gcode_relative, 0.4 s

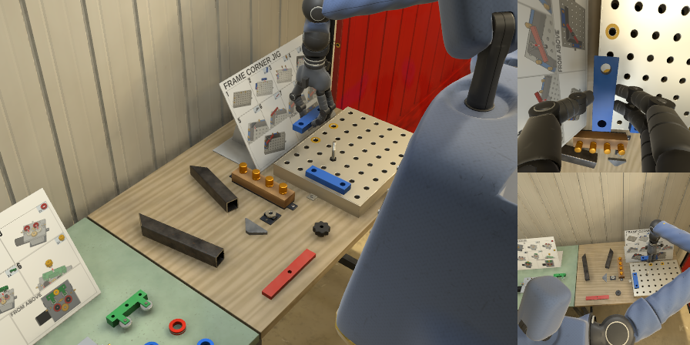R 722 -536 144, 1 0 -100, -100 -3 -1, 30, tips 0 -27 175, 15 26 177, -15 26 177. Base. Camera -215 821 1238, 50 -60 -63, -77 -64 0

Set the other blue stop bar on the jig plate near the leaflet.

G91 G1 X-5.6 Y-60.5 Z-47.7 A-0.4 B0.0 C-0.4 S15.2
